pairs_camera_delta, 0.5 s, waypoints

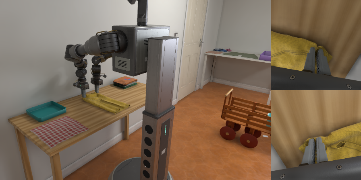R -346 13 1764, -5 94 32, 78 24 -57, 6. L -435 51 1658, 0 92 38, -78 -24 58, 6. Base. Camera 692, 3 -93 -36

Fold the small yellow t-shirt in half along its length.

R: position x=+16 y=-38 z=-26 rotation rx=-0.5 ry=+0.0 rz=+0.3 grip=-5 | L: position x=+16 y=-39 z=-27 rotation rx=+0.1 ry=+0.2 rz=-0.4 grip=+1 | base forward=+0 left=+0 turn_left=+0.0
